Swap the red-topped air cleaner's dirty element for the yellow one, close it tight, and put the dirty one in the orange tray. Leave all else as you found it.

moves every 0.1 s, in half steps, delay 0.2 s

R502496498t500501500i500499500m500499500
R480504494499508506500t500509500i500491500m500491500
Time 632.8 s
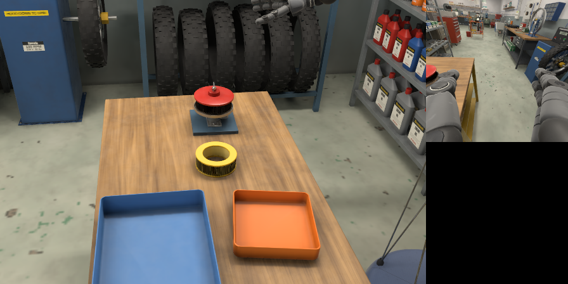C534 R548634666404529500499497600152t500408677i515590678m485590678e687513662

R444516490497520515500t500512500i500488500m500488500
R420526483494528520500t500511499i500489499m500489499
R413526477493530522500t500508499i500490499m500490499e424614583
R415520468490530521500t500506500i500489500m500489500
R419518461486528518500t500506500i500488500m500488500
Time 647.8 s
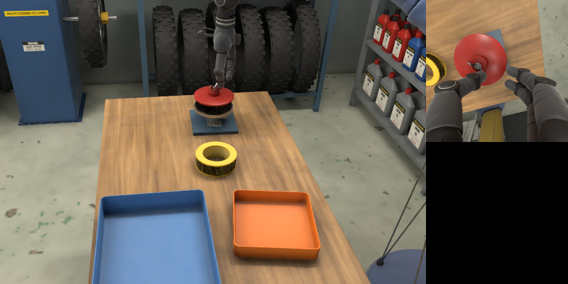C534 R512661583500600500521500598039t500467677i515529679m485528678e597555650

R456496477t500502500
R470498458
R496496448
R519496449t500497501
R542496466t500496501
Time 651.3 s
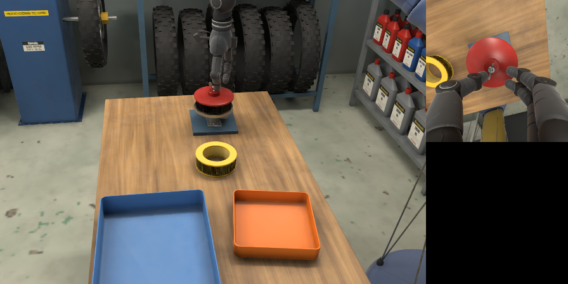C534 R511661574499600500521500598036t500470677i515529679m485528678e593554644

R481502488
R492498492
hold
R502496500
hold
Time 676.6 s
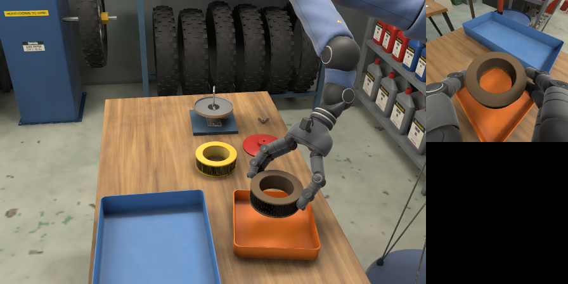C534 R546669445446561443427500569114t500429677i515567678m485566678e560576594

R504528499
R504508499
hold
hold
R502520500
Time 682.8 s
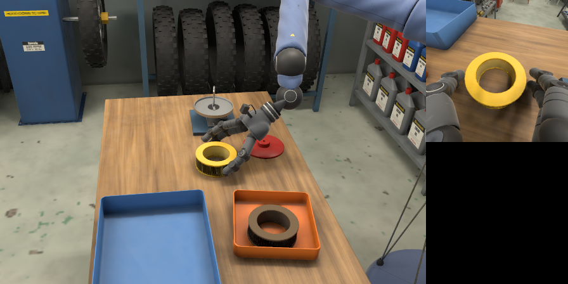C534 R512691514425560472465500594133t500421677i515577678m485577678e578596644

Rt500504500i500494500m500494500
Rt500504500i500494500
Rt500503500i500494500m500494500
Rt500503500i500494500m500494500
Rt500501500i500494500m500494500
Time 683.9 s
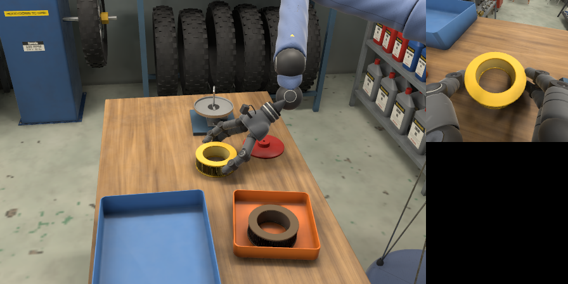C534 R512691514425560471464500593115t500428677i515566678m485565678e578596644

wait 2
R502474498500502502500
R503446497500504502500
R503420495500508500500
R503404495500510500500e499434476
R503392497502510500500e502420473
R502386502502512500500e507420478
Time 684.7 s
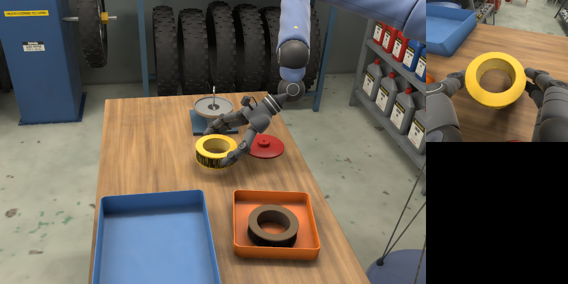C534 R512679513424559474468501595114t500429677i515565678m485565678e578586641

R500390520502514500500e517432494
R499402543502514500500e531448518
R499426570502512500500e544474550
R501454594502512500500e554502574
R499478607500512500500e560524585
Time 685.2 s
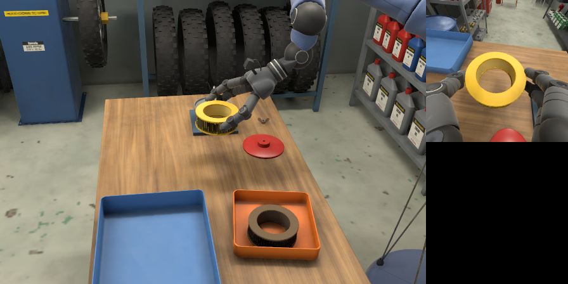C534 R512652520422559482477500597114t500429677i515565678m485565678e585571643

R497492607500512500500e562534584
R497496607500512500500e564540582
R499496607502512500500e566544582
R500498609502512500500e569548579
R499504605500512502500e570552572
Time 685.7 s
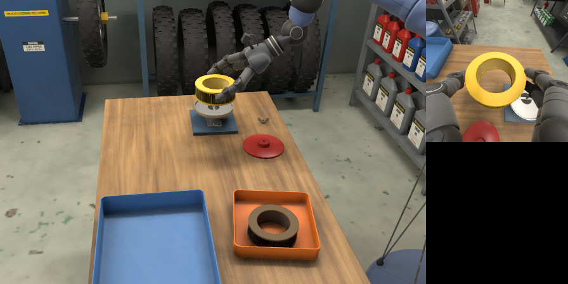C534 R510649549420560490487501599114t500429677i515565678m485565678e601578665

R500532584500510502500e556556559
R500564555e538560543
R499578525e517548523
R501576506
R504558499
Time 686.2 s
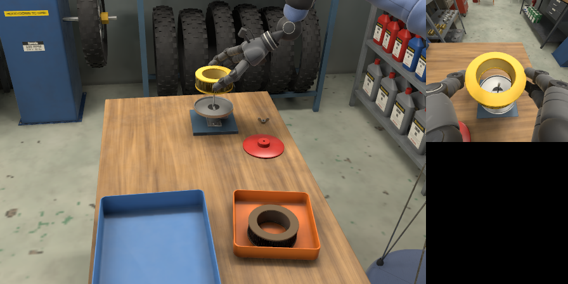C534 R509659571420560496495500600114t500429677i515565678m485565678e613591678

R506538499
R506518499500500500500
hold
hold
hold
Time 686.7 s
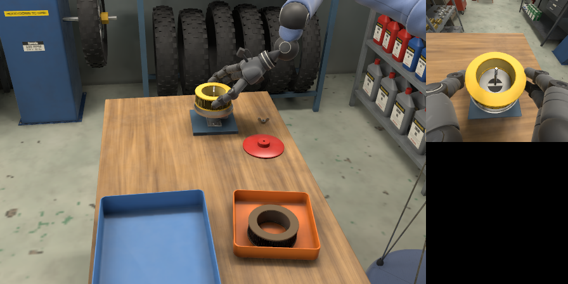C534 R509671572420559496495500600114t500429677i515565678m485565678e612595679

R503498497
R505502497
R505506497
R504508499
R504510499
R504508499
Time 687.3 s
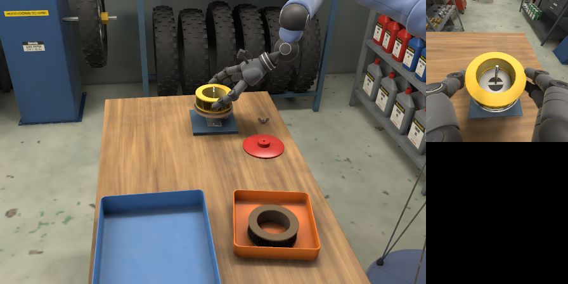C534 R510672572420560496495500600114t500429677i515565678m485565678e612596679

R502504498
R502502498
hold
hold
hold
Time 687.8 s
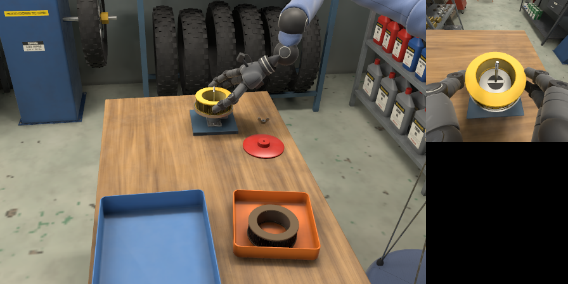C534 R510675572420559496495500600114t500429677i515565678m485565678e612597679

Rt500510501i500491500m500492500
Rt500503500i500497500m500497500
Rt500499500i500501500m500501500
R503496497t500498500i500502500m500502500
Rt500497500i500503500m500503500
Rt500497500i500504500m500504500
Rt500494500i500509500m500510500
Rt500496500
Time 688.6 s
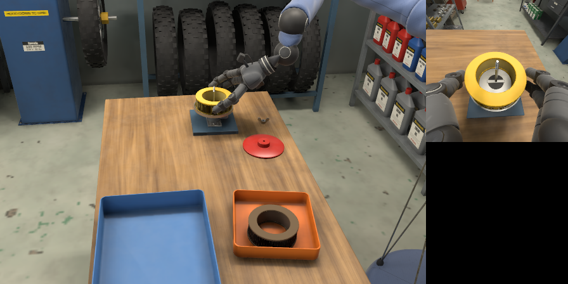C534 R510675572420560496495500600122t500424676i515569678m485568678e612597679

Rt500499500
hold
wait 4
R502470500
R503444497t500507500i500496500m500496500e506478501
R510422492500498492500t500515500i500488500m500488500
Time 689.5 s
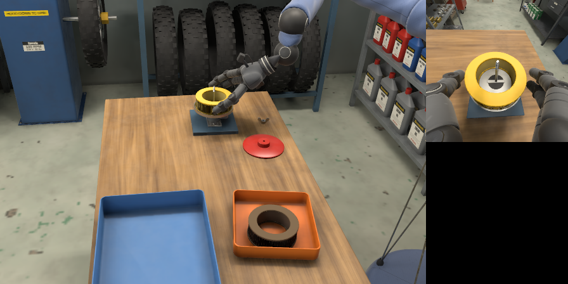C534 R510674572420560496495500600133t500421676i515577678m485577678e612597679

R516414482502498483500i500488500m500488500
R532424468504496472500i500488500m500488500
R549442452505496466500i500488500m500488500
R561468441504496464500t500502500i500488500m500488500e460432450
R568492436504494464500t500505500i500488500m500488500e464422442
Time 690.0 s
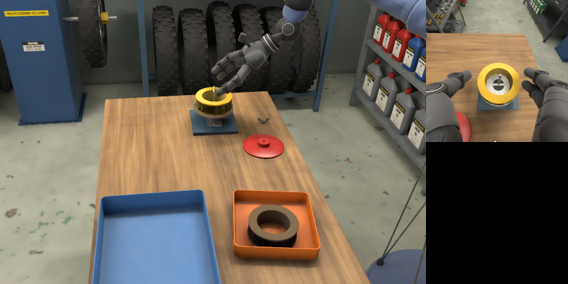C534 R515656567429570494491500600104t500436676i515563678m485563678e608582673

R569502433506494462500t500508500i500488497m500488498e466420438
R571504433506494462500t500509500i500488492m500488492e469418433
R569508433504494462500t500509500i500487486m500488487e473424434
R569514435504494462500t500509500i500495493m500495493e469444437
R563532441504494462500t500512492i500496493m500496493e460476441
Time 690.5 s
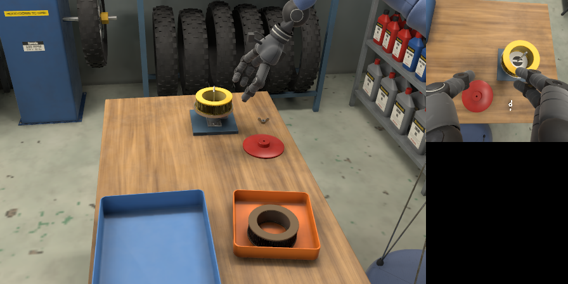C534 R533656551455589495486499599075t500445677i515542672m485543673e600560656

R552552449504494464500t500512487i500498495m500497494e453500445
R535576465505496466500t500511486i500499498m500498497e449524454
R518590480504500470500t500505498i500498498m500498498e450536462
R508588490503500475500t500497503i500500499m500500499e459540472
R503574497501500479500t500500498e467538479
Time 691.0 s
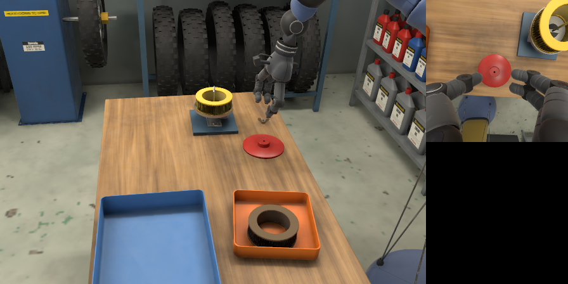C534 R547670539484599498482499598051t500462663i515536663m485536663e587560641

R502554500503500485500t500502497i500499500m500499500
R502538500502500489500t500504498i500496499m500496499
R503520497t500501497i500500499m500500499
R503504497500500498500
Rt500499498i500502500m500502500
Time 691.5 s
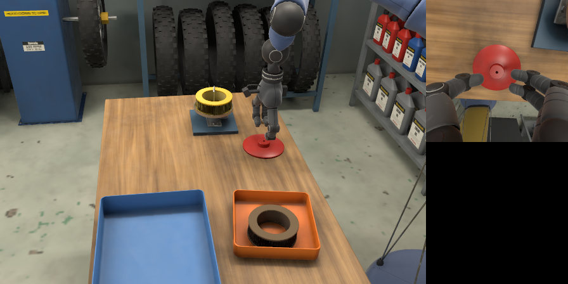C534 R548686538500600500482500598047t500464663i515533661m485533661e581566636

Rt500499499
R502502500t500500499
R502524500t500501498i500500499m500500499
R502546500
R502546498
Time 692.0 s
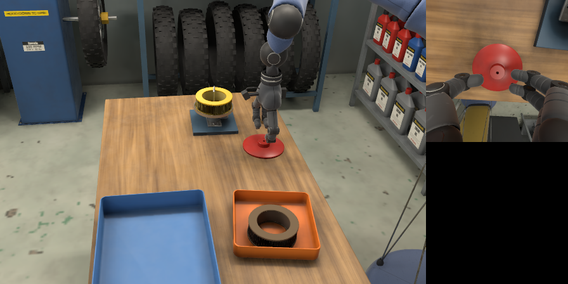C534 R548688538500600500482500598049t500464660i515535661m485535661e580567635

R502532498
R503514497
R504502499
hold
Rt500503500i500496500m500495500
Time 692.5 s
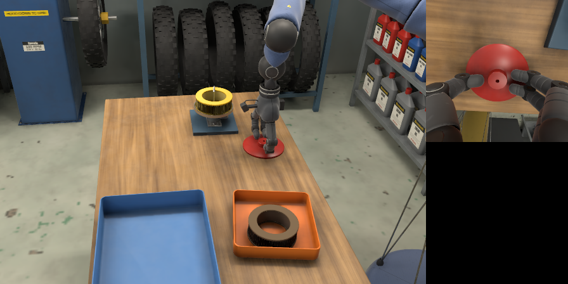C534 R548697538500600500482500598048t500464658i515535660m485535660e578572635

Rt500504500i500495500
Ri500495500m500495500
Rt500506500i500495500m500495500
Ri500495500m500495500
Rt500504500i500495500m500495500
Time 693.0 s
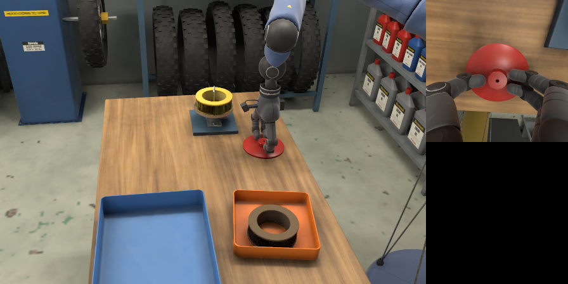C534 R548697538500600500482500598039t500468658i515530660m485530660e578572635

Rt500498500i500495500m500495500
Ri500500501m500495500
Rt500499500i500499500m500499500
Rt500503499i500498499m500499499
Rt500505498i500497498m500498498
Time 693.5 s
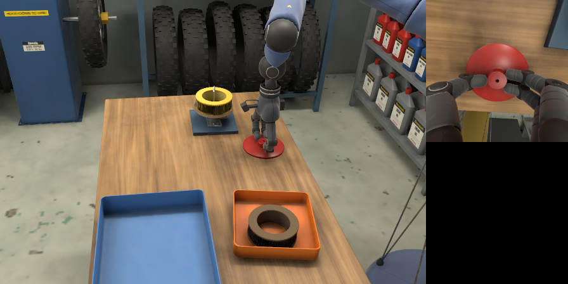C534 R548697538500600500482500598032t500469659i515525661m485523660e578572635

Rt500503499i500498499m500499499
hold
Rt500503499i500498499m500498499
hold
Rt500505499i500496499m500496499
hold
R502494498
R502478498e507488503
R502456500500502502500
R504434499500506502500
R503420497500506500500t500505498i500495498m500495498
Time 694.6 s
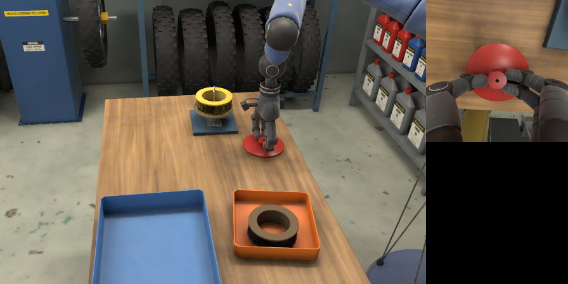C534 R548693538500600500483500598029t500472659i515524660m485523660e580569635

R502406498500506500500t500506498e522460505
R502400500502506498500i500494498e523454503
R497396503502508498500t500506497e526456506
R486400509500508500500e528458508
R465420528500508500500e534446505
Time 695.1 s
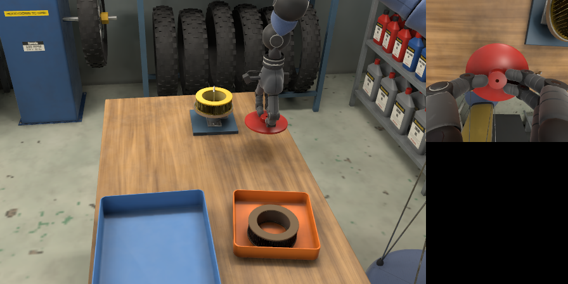C534 R547669538500600500489500599029t500472659i515524660m485523660e586558637

R445444547502506500500e530456506
R431468557502506500500e517488511
R426488562500508500500e505510513
R422496565500508500500e501514512
R424496564502508502500e497512507
